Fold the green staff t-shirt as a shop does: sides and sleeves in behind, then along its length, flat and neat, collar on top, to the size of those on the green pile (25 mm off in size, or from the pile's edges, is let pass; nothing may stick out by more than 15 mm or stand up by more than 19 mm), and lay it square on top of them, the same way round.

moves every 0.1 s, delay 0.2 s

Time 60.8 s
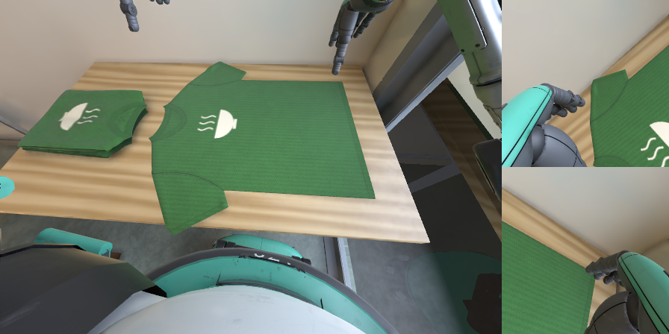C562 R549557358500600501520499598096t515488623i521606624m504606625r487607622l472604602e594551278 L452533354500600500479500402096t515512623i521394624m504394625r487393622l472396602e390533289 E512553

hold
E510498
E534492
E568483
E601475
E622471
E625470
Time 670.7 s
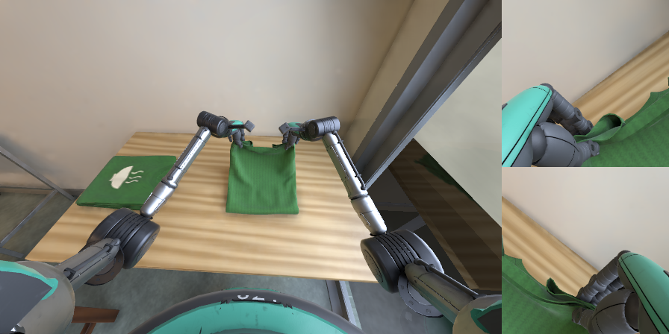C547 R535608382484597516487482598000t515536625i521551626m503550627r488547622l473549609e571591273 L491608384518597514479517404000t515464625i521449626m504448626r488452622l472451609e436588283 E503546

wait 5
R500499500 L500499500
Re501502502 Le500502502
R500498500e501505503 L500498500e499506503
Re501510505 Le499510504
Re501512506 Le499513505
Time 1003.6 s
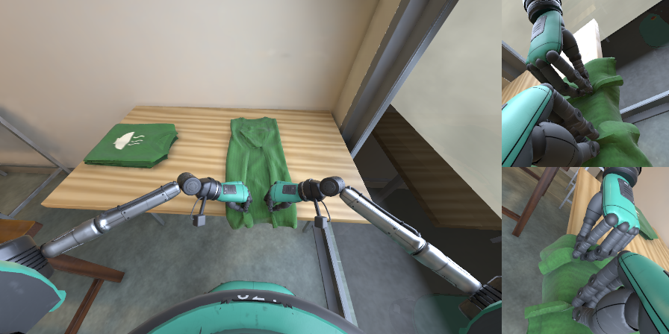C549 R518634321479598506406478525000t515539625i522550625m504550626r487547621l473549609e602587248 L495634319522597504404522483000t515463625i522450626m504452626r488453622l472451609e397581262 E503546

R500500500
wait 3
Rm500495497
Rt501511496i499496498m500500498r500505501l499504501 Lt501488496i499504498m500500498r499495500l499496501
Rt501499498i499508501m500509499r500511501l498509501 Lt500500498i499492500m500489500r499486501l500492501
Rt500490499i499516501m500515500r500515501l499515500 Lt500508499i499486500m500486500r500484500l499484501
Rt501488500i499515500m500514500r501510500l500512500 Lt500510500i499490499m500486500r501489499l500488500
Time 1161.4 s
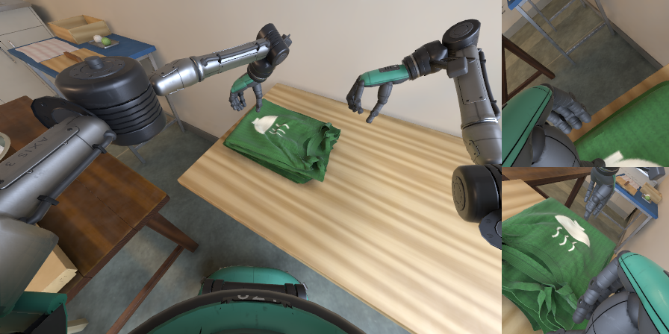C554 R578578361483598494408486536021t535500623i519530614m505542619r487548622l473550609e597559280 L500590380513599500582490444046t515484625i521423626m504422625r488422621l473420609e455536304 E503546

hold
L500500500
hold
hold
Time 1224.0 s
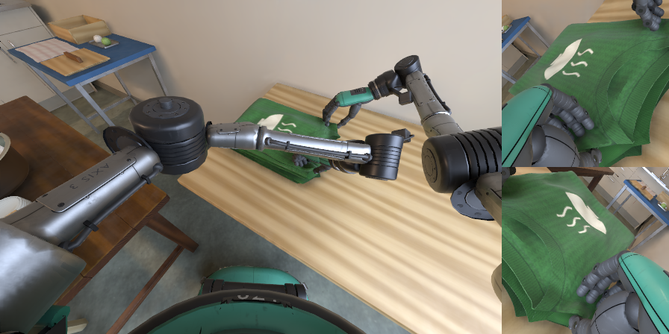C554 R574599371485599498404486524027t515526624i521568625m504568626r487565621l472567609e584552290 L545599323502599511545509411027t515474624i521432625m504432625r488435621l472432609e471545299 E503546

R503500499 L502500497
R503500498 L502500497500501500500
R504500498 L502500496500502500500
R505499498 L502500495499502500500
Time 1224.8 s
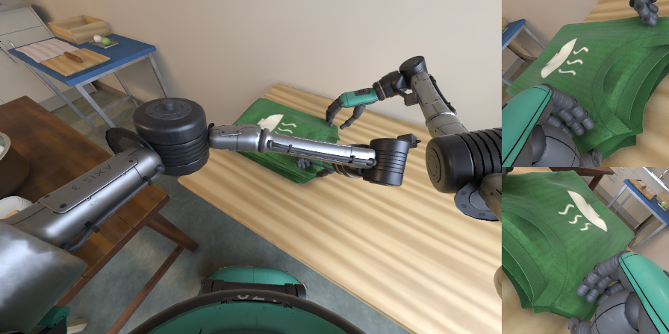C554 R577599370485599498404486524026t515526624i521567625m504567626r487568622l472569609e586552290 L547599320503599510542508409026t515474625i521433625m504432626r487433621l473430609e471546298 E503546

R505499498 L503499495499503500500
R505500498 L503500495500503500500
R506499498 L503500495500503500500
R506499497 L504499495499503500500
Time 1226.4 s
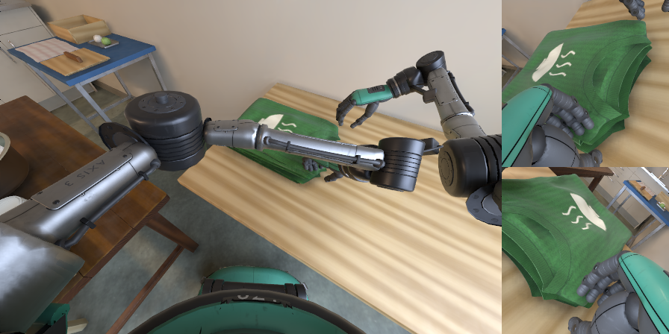C554 R583594367485599498404486524026t515526624i521567625m504567626r487568622l472569609e590551288 L550594314506600506530504405026t515474625i521433625m504432626r487432621l473430609e469543300 E503546

R500480498500501501500e506496497 L498481499498501499500
R500478498e507495497 L499480499e497485503
R499478498499502500500 L499480499499500499500e497479503
R499486499499501500500 L499488498e498485502
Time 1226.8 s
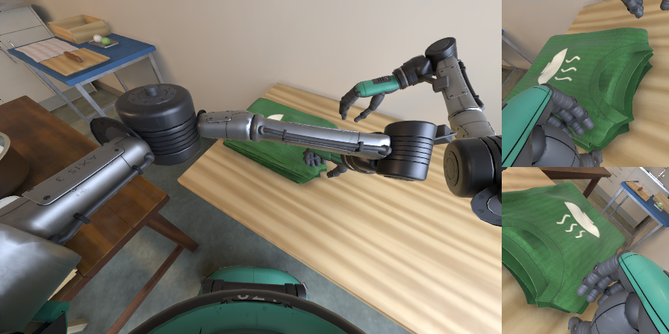C554 R583587367485599498404486525026t515526624i521567625m504567626r487568622l472569609e592550287 L549587314508600503529501404026t515474625i521433625m504432626r487432621l473430609e468539301 E503546

hold
L500499500
hold
hold
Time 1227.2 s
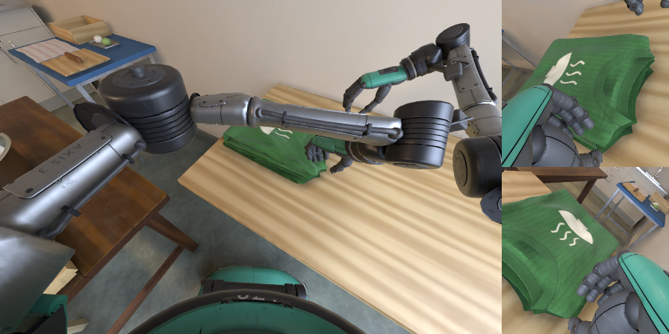C554 R583582367485599497405486526026t515526624i521567625m504567626r487568622l472569609e593549287 L549583314508600503529500404026t515474625i521433625m504432626r487432621l473430609e467536301 E503546

hold
R500498498t500495500i500506500m500506500r500506500l500506500 L497496500t500505500i500495500m500496500r500495500l500495500
R501496496500501500500t500489500i500511500m500511500r500512500l500510500 L494493501t500510500i500490500m500490500r500489500l500490500e494490502
R502495494t500484500i500516500m500516500r500513500l500516500 L492490502t500515500i500485500m500485500r500487501l500488500e492485503
R502494494501502500500t500482500i500517500m500517500r500515500l501514500 L491488502t500517500i500483500m500483500r500485501l500486500e491483503
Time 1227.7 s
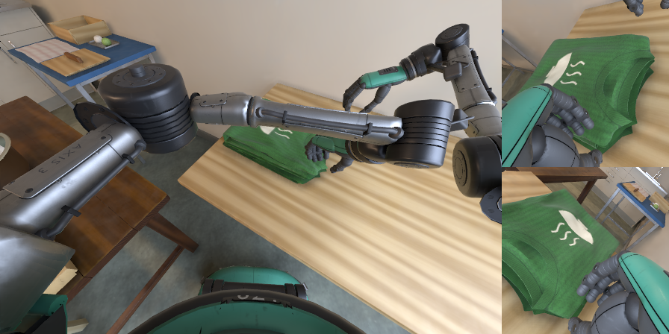C554 R583582366485599497405486527031t515524624i521570625m504570626r487571622l472573609e593550286 L548582314508600503529501404031t515476625i521430626m504430626r487430621l473427609e466534302 E503546

R503493493t500482500i500518500m500518500r500518500l501514498 L489487502499500501500t500518500i500482500m500482500r500482500l500486498e489482503
R503492493500502500500t500482500i500517500m500518500r500517500l500512496 L488486502t500519500i500482500m500482500r500481499l500486496e488480502
R502492492500502500500t500483498i500513499m500518499r500518500l500513495 L487486503t500518498i500486499m500482499r500484499l500489495e486484502
R502492491500502500500t500489498 L486486503t500512498i500492499r500487500e485488502
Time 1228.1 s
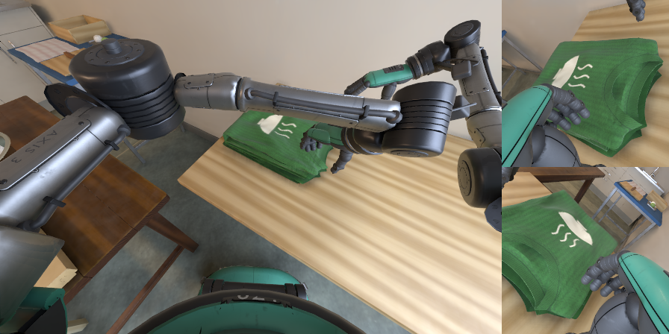C554 R584579364485599498405486528075t515502625i521592626m504592626r487591622l473591608e596553283 L544577315508600503529500404073t515496625i521409626m504409626r487409622l473409609e462526302 E503546

R503492491500503500500i500506499r500507500l500505498 L485486503i500494498r500493500l499493496e486485501
R503492491500503500500l499503498 L484487503r500496500l499493497e485480500
R503492490501503500500 L483488504500500501500t500501500e484484500
R503492490 L482490504i500499500l499495497e481491501
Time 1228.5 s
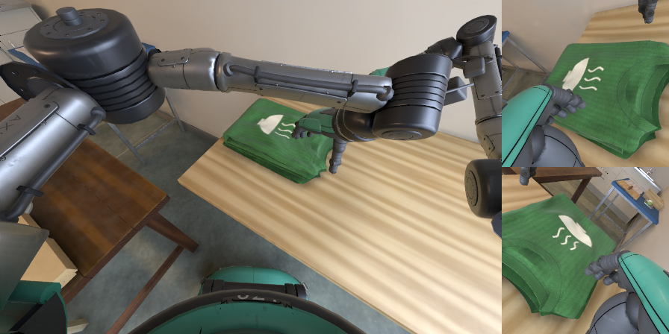C554 R585576361485599499406486532096t515488623i521605624m504606625r487606622l473602603e600556279 L538572316508600502529500404096t515512623i521396624m504394625r487394622l473402605e456520303 E503546

R503490490500503500500 L481491505l500498499e482487499
R502491490500503500500 L481493505499501501500e481484498
R502491489500503500500 L480492505e480487498
R501493489500503500500 L480493504e479494499
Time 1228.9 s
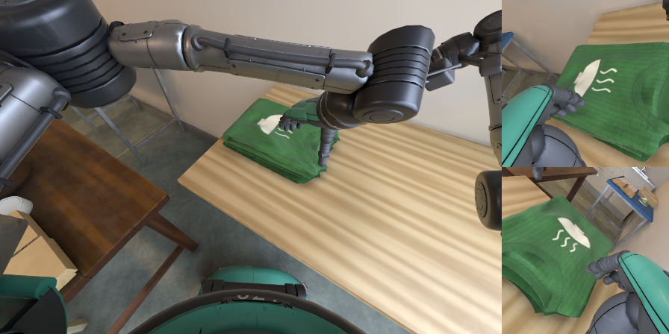C554 R586573357485599500408486536096t515488623i521606624m504607625r487606622l472601604e603558275 L531569318507600502529500404096t515512623i521394624m504394625r487393622l472395602e449515303 E503546

R501491490500503500500 L479493505e479494498
R501492489500503500500 L479494506500501501500e478496498
R501492489501503500500 L479495506
R501493489500503500500 L479495505500501500500
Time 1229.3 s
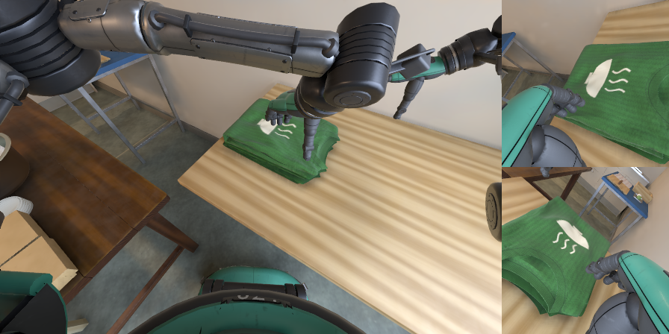C554 R587570353485599501409486539096t515488623i521606624m504607625r487606622l472601604e606560271 L522566320506600502528500404096t515512623i521394624m504394625r487393622l472396602e440513302 E503546

R501492491500503500500 L480495506500501500500
R501493491500503500500 L480496506500501501500
R500494491500503500500 L481498505500502501500
R500495491500503500500 L482498504
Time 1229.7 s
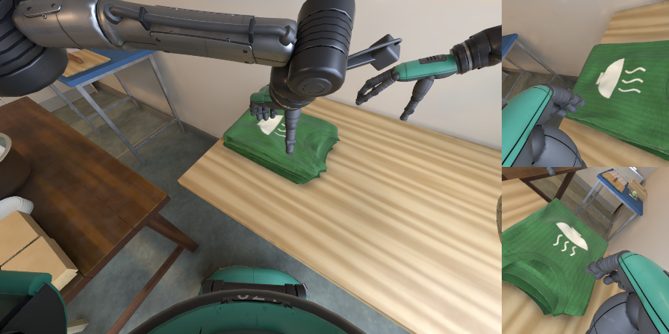C554 R587567348486599503411486543096t515488623i521606624m504607625r487606622l472601604e609562267 L514564323506600501526500403096t515512623i521394624m504394625r487393622l472396602e431513301 E503546

R500495492500503500500 L484498504500501500500
R500495493500502500500 L485498504
R500496494500502500500 L487499504500501500500
R500497495 L489500503
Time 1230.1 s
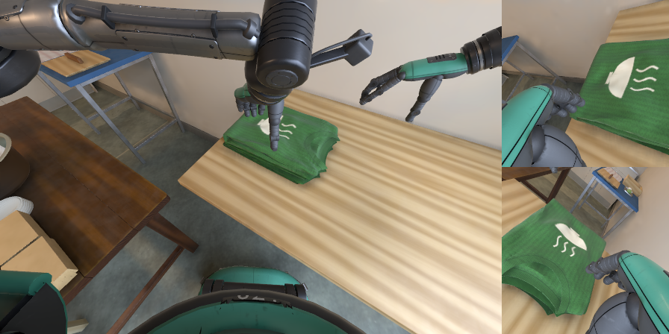C554 R587565345486599503413486547096t515488623i521606624m504607625r487606622l472601604e610562264 L507564325505600501524500403096t515512623i521394624m504394625r487393622l472396602e424513299 E503546

R500498497500501500500 L493500502
hold
hold
hold
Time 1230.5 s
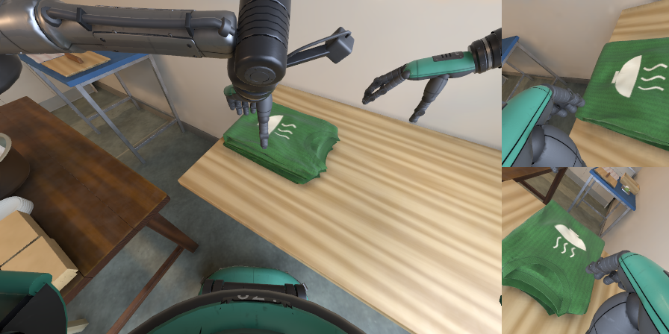C554 R587564343486599504414486549096t515488623i521606624m504607625r487606622l472601604e611563262 L503564326506600501523500403096t515512623i521394624m504394625r487393622l472396602e420514298 E503546

hold
hold
hold
hold
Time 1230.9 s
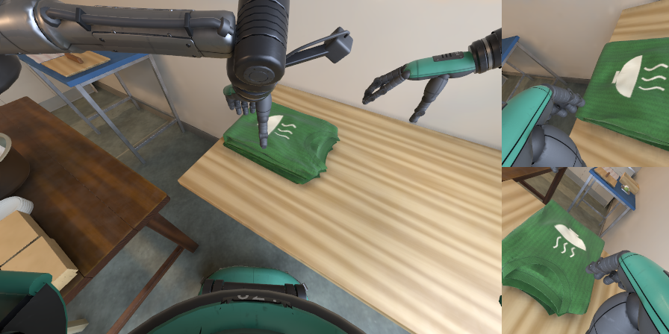C554 R587564343486599504414486549096t515488623i521606624m504607625r487606622l472602604e611563262 L503564326505600501523500403096t515512623i521394624m504394625r487393622l472396602e420514298 E503546

hold
hold
hold
hold
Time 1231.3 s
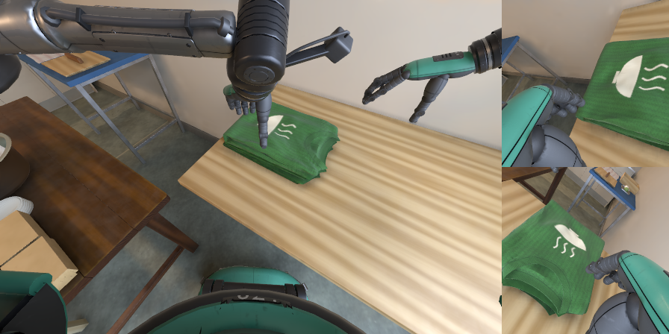C554 R587564343486599504414486549096t515488623i521606624m504607625r487606622l472602604e611563262 L503563326505600501523500403096t515512623i521394624m504394625r487393622l472396602e420514298 E503546

done
